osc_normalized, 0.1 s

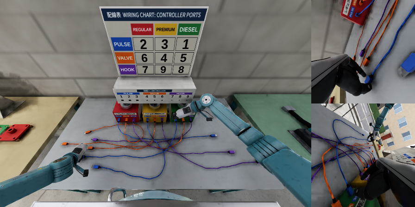R 521 -145 111, 35 14 -93, -26 97 5, 15, tips 15 26 124, 15 69 125, 7 43 74. L 318 430 20, -1 42 -91, -100 -1 0, 12, tips 15 -28 124, 15 -67 125, 6 -43 74. Base. Head 0 46. Camera 119 0 663, 69 0 -72, 0 -100 0

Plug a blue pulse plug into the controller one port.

[0.000, 0.000, 0.000, 0.000, 0.000, 0.000, 0.68, 0.000, 0.000, 0.000, 0.000, 0.000, 0.000, 0.000, 0.000, 0.000, 0.001, -0.001, -0.005, 0.000, 0.000, 0.000, 0.90, 0.000, 0.000, 0.000, 0.000, 0.000, 0.000, 0.000, 0.000, 0.000, 0.000, 0.000, 0.000, 0.000, 0.000]
